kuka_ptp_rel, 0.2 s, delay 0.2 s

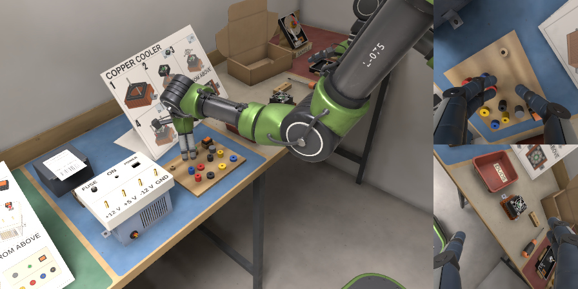R joints -14 -3 117 20 -113 31, 490 -80 185, 57 14 -81, 80 -30 51, 126, tips 0 -75 146, 12 74 147, -12 74 147. L joints 17 17 73 27 -62 131, 603 341 58, -3 2 -100, 91 -41 -4, 29, tips 0 24 146, 12 -22 147, -12 -22 146. Torso joints 793. Base. Camera -107 679 703, 66 -41 -63, -57 -82 -7

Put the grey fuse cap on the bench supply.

L: PTP_REL {A1 -1.06, A2 -0.10, A3 1.15, A4 1.28, A5 -2.58, A6 -2.82}
